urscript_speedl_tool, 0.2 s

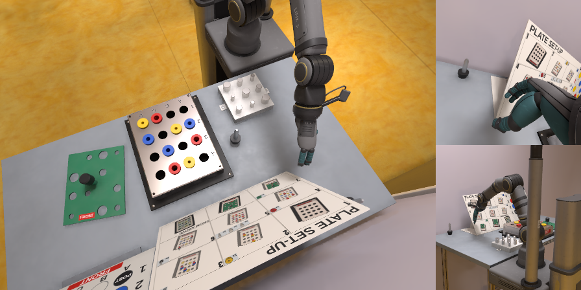R 229 553 200, 22 97 -11, -25 -5 -97, 45, tips 13 11 105, 18 68 105, 3 68 105. Base. Camera 660, -1 93 37, 100 1 0

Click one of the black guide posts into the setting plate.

speedl(in_tool([0.216, 0.084, 0.060, 0.01, 0.14, -0.12]), a=5)
rq_move(111)
set_thumb([0.000, 0.000, 0.000])
set_index([0.000, 0.000, 0.000])
set_middle([0.000, 0.000, 0.000])
set_base([0.000, 0.000, 0.00])
